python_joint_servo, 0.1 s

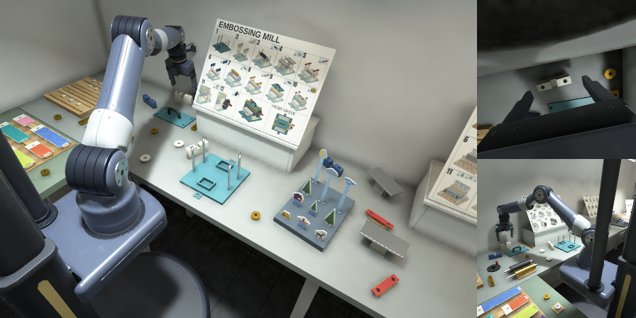R joints -24 60 44 -3 67 19, 665 258 78, 17 2 -98, 10 -100 0, 100. Torso joints 454. Base. Camera -207 -533 702, 65 37 -66, 53 -84 5
arm.servo_j([-0.420, 1.044, 0.760, -0.058, 1.172, 0.339])
arm.gripper.move(0.100)
torso.move(0.454)
base.move(0.000, 0.000, 0.000)

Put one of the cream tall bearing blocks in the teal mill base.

arm.servo_j([-0.432, 1.058, 0.755, -0.059, 1.162, 0.352])
